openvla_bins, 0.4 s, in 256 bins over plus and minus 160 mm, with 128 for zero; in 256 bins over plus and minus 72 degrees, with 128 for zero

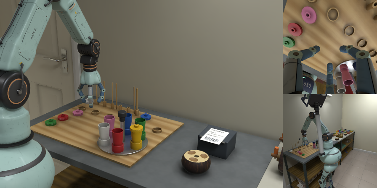R -226 34 1531, -1 94 35, 91 15 -39, 61, tips 0 -38 147, 33 19 146, -33 19 147. Base. Camera 683, 1 -94 -35

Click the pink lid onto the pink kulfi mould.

82 135 188 127 136 131 110 128 128 128 128 128 128 128 128 128 128 128 128
